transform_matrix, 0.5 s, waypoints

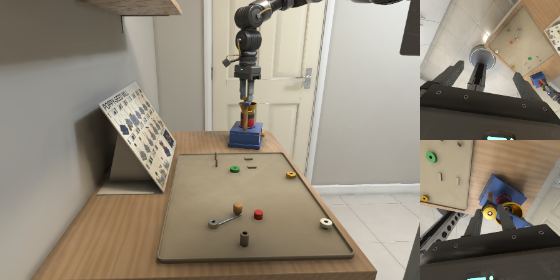R 213 -657 1067, 0 0 -100, -4 -100 0, 35. L 454 -49 1432, 0 0 -100, 0 -100 0, 110. Base. Camera 876 193 1275, -48 -81 -34, -86 51 -1
right matrix: 0.999 -0.038 -0.001 0.213 -0.038 -0.999 0.000 -0.657 -0.001 0.000 -1.000 1.067; gripper: 0.035
left matrix: 1.000 0.001 0.000 0.454 0.001 -1.000 0.001 -0.049 0.000 -0.001 -1.000 1.432; gripper: 0.110
base: 0.000 0.000 0.000

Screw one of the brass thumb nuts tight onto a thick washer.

right matrix: 0.538 0.843 -0.001 0.212 0.843 -0.538 -0.001 -0.657 -0.002 0.000 -1.000 1.068
left matrix: 1.000 0.001 0.000 0.454 0.001 -1.000 0.001 -0.049 0.000 -0.001 -1.000 1.431
